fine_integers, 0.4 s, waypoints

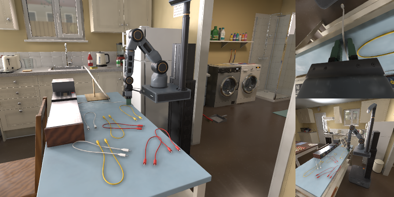R 331 1 12, 0 0 -100, 26 97 0, 19. Base. Camera 746 1391 472, -37 -89 -28, -92 38 1
33096,61,1225,4077,31124,66,1858,0,0,0

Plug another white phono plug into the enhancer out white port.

33079,60,1229,4077,31133,68,1309,-71,0,-2
